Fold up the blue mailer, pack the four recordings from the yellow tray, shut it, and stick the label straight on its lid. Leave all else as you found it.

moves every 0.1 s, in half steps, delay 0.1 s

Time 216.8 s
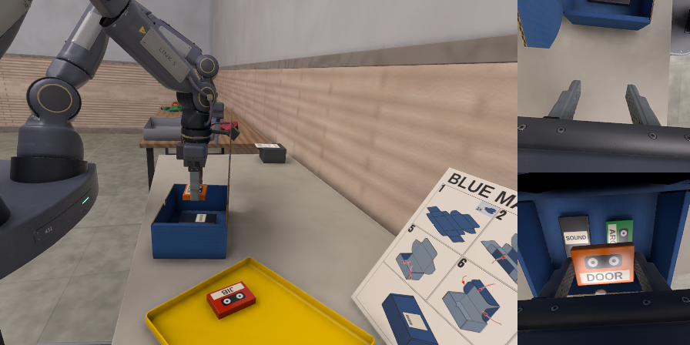C518 R465571424500600500509500400074e424465380 L461554477501598479400499493058e393456486

R494502546502502500500
hold
hold
hold
hold
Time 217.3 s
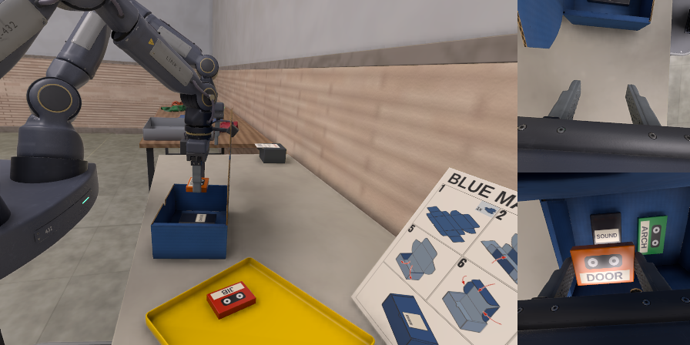C518 R464572432500600500508500400074e424467383 L461554477501598479400499493058e393456486

hold
hold
R501498496
hold
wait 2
R498518498
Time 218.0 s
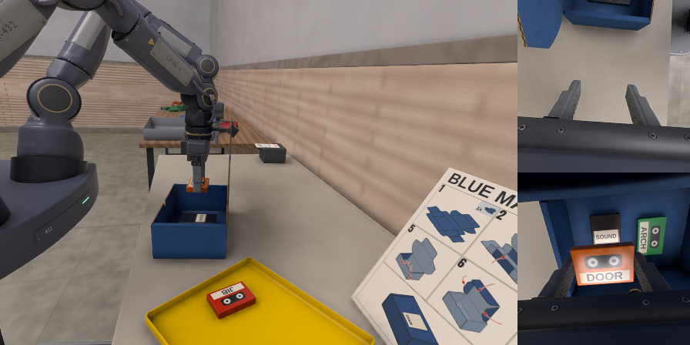C518 R465572432500600500508500400074e424467383 L461554477501598479400499493058e393456486

R498538498
R498558498
R498568500
R496572499
R498564500
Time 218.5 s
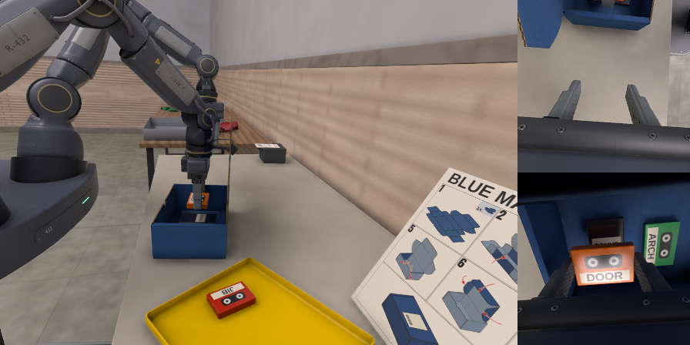C518 R465587432500600500508500400074e428475388 L461554477501598479400499493058e393456486

R498546498
R498526498
R498510498
hold
hold
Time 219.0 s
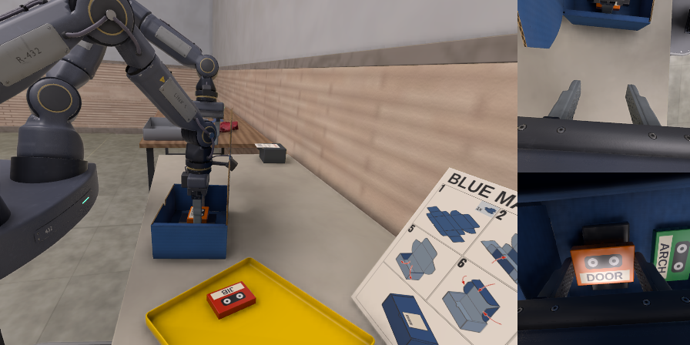C518 R465594432500600500508500400074e430479390 L461554477501598479400499493058e393456486

R498500498500500500513
hold
hold
hold
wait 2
R498494500
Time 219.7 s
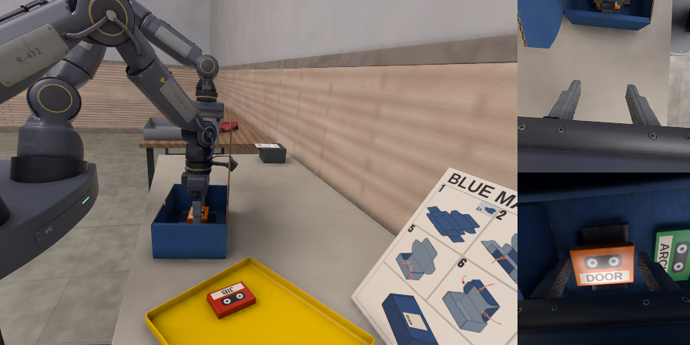C518 R465594432500600500508500400087e430479390 L461554477501598479400499493058e393456486

R498472500
R498446500
R498418498
R499408496
R497420491500498500500
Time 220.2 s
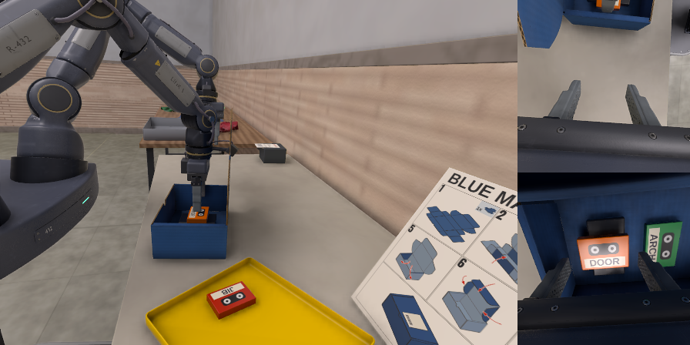C518 R465579432500600500508500400087e426471385 L461554477501598479400499493058e393456486

R494446485
R500474476500494500500
R506492463500490500500
R507502436500486500500
R503502411500482500493
